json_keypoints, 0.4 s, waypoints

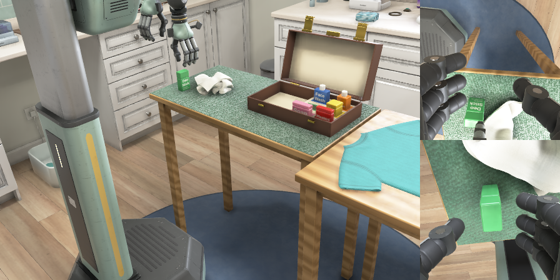R 427 87 923, -1 -1 -100, -5 -100 1, 51, tips 0 -35 145, 23 34 147, 0 34 146, -23 34 147. L 435 268 991, -1 0 -100, 100 2 -1, 47, tips 0 33 145, 23 -31 147, 0 -32 147, -23 -31 147. Base. Camera -583 -1195 1462, 57 66 -49, 73 -68 -8
{"right": {"points": [427.3, 87.7, 1042.9, 428.3, 122.4, 922.6, 424.9, 51.3, 923.1], "thumb": [0.0, -35.1, 145.1], "index": [23.0, 33.7, 146.7], "middle": [0.0, 33.8, 146.4], "ring": [-23.0, 33.7, 146.7]}, "left": {"points": [436.1, 268.2, 1110.7, 468.3, 268.3, 990.4, 401.8, 267.2, 991.0], "thumb": [0.0, 32.7, 145.0], "index": [23.0, -31.5, 146.8], "middle": [0.0, -31.5, 146.7], "ring": [-23.0, -31.4, 146.7]}, "base": [0.0, 0.0, 0.000]}

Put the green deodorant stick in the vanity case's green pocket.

{"right": {"points": [425.3, 86.5, 1038.6, 426.5, 119.7, 918.6, 423.2, 53.2, 918.6], "thumb": [0.0, -31.6, 145.1], "index": [23.0, 30.2, 146.7], "middle": [0.0, 30.3, 146.4], "ring": [-23.0, 30.2, 146.7]}, "left": {"points": [436.2, 267.8, 1110.7, 468.8, 268.1, 990.4, 401.5, 267.1, 991.0], "thumb": [0.0, 33.1, 145.1], "index": [23.0, -31.8, 146.9], "middle": [0.0, -31.9, 146.7], "ring": [-23.0, -31.8, 146.8]}, "base": [0.0, 0.1, 0.000]}
